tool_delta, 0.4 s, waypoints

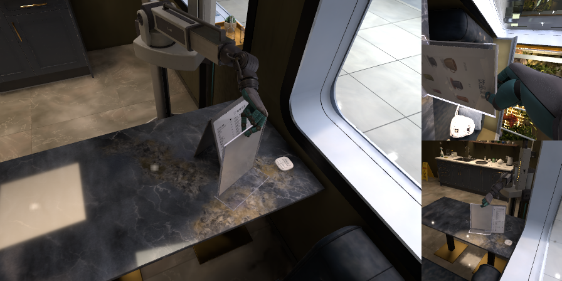R 134 637 622, -46 63 -62, 80 0 -60, 0, tips 17 43 120, 23 58 122, 7 56 122, -8 28 65, -16 31 56. Camera 1024, 2 74 67, 100 -3 0

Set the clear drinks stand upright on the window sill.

R562580369461501468501t501526485i498486495m498484491r500500499l501500501
